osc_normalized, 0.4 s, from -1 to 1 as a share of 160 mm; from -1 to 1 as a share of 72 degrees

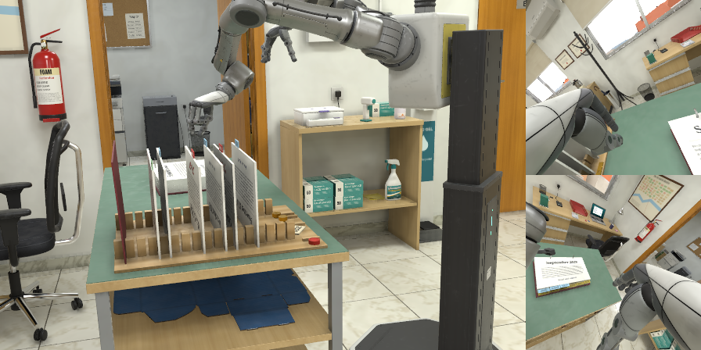R 557 77 1283, 0 0 -100, 100 0 0, 104, tips 9 -10 133, 25 112 135, 7 113 135, -11 113 131. L 630 446 1068, 12 24 -96, -30 -91 -27, 1, tips 16 -38 134, 17 -63 136, 7 -47 80, -11 -43 71. Base. Camera -584 1764 1333, 57 -79 -23, -81 -58 -3

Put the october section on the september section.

[0.000, 0.000, 0.000, 0.000, 0.000, 0.000, -1.00, 0.000, 0.000, 0.000, 0.000, 0.000, 0.000, 0.000, 0.000, 0.000, 0.000, 0.000, 0.000, -0.225, 0.501, 0.225, -0.109, 0.056, 0.037, 0.99, 0.000, 0.000, 0.000, 0.000, 0.000, 0.000, 0.000, 0.000, 0.000, 0.000, 0.000, 0.000, 0.000, 0.000, 0.000]
